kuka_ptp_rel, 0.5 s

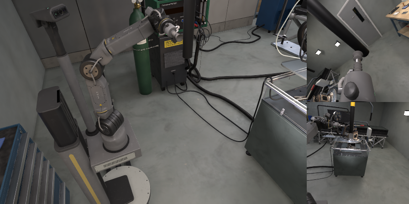R joints 47 -9 30 75 -80 78 -83, 346 -249 765, -4 -100 -1, -87 4 -50, 40. Torso joints 399. Camera 56 -799 1015, 24 73 -64, 93 -37 -7

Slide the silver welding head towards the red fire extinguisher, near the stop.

PTP_REL {A1 0.27, A2 0.83, A3 -0.64, A4 -0.69, A5 -0.10, A6 -0.97, A7 -0.12}
